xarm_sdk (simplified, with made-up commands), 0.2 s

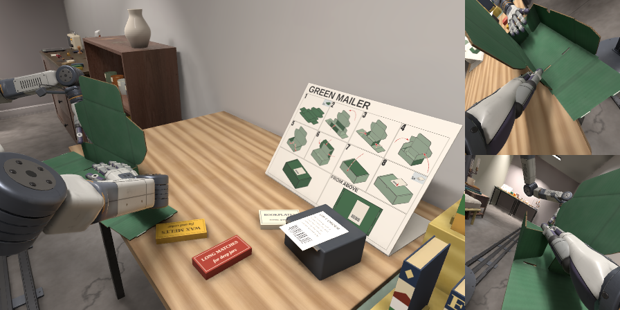R 403 -140 813, -17 53 -83, 6 85 53, 29, tips 58 103 75, 27 143 97, 4 150 106, -18 145 97, -40 124 84. L 456 210 846, -2 20 -98, -9 98 20, 29, tips 56 -104 75, 26 -142 99, 5 -153 102, -18 -145 97, -39 -122 85. Base. Camera 209 -900 1293, 56 70 -44, 78 -63 0
right.set_servo_cartesian([402.5, -139.6, 812.8, 147.4, -9.9, -177.5])
right.set_gripper_position(256)
right.move_thumb(57.8, 102.9, 74.8)
right.move_index(27.2, 143.4, 97.1)
right.move_middle(4.1, 150.1, 106.2)
right.move_ring(-17.7, 144.8, 97.3)
right.move_little(-40.3, 124.2, 83.7)
left.set_servo_cartesian([456.0, 210.5, 845.7, 168.3, -0.1, -174.7])
left.set_gripper_position(254)
left.move_thumb(55.5, -103.9, 74.7)
left.move_index(25.8, -142.1, 98.6)
left.move_middle(4.7, -153.1, 101.8)
left.move_ring(-17.8, -144.7, 97.5)
left.move_little(-39.4, -122.5, 85.4)
base.move(0.0, 0.0, 0.0)

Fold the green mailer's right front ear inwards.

right.set_servo_cartesian([401.0, -140.1, 805.2, 147.9, -11.3, -177.7])
right.set_gripper_position(251)
right.move_thumb(55.5, 103.2, 75.5)
right.move_index(27.5, 143.0, 97.5)
right.move_middle(4.1, 153.3, 102.1)
right.move_ring(-18.0, 145.3, 96.7)
right.move_little(-40.9, 121.1, 87.6)
left.set_servo_cartesian([431.5, 181.4, 846.8, 166.5, -0.4, -167.2])
left.set_gripper_position(260)
left.move_thumb(56.0, -103.9, 74.7)
left.move_index(28.0, -143.5, 95.8)
left.move_middle(5.2, -153.0, 102.5)
left.move_ring(-18.1, -144.4, 97.5)
left.move_little(-39.4, -122.6, 85.2)
